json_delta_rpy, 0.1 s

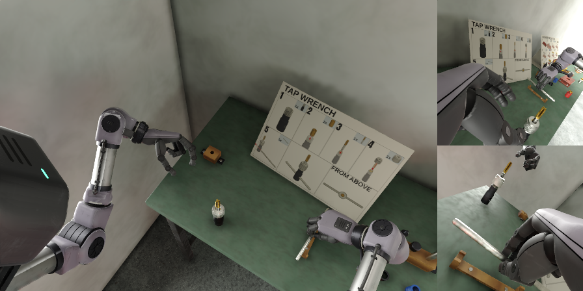R 508 -412 55, 10 32 -94, 27 90 34, 4, tips 16 35 124, 21 55 125, 5 54 125, -11 40 59, -27 37 54. L 527 -2 223, -53 -62 -58, -76 65 0, 44, tips 15 -17 124, 23 -76 125, 5 -76 125, -11 -40 66, -27 -38 59. Base. Camera 149 -241 1011, 51 17 -84, 30 -95 -2

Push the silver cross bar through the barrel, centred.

{"right": {"position": {"x": 6.0, "y": 19.4, "z": 1.6}, "rotation": {"roll": 0.2, "pitch": -0.4, "yaw": -2.6}, "grip": 0.00}}
